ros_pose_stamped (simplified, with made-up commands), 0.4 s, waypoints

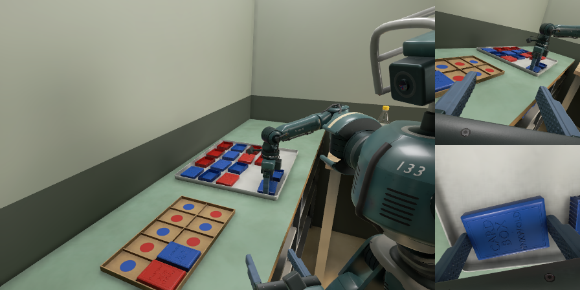R 195 -467 24, 0 0 -100, -49 -87 0, 98. L 382 46 142, 0 -100 0, -100 0 0, 80. Base. Camera 566 461 549, -16 -93 -34, -98 17 0
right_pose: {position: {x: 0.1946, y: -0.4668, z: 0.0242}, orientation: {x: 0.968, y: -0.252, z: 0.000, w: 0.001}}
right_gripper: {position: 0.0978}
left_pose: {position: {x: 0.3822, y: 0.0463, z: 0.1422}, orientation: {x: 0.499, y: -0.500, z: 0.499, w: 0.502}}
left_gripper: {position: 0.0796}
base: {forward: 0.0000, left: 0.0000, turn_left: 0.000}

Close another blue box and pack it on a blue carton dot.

right_pose: {position: {x: 0.1894, y: -0.4726, z: 0.0770}, orientation: {x: 0.964, y: -0.264, z: 0.013, w: 0.016}}
right_gripper: {position: 0.0868}
left_pose: {position: {x: 0.3824, y: 0.0465, z: 0.1420}, orientation: {x: 0.499, y: -0.500, z: 0.499, w: 0.502}}
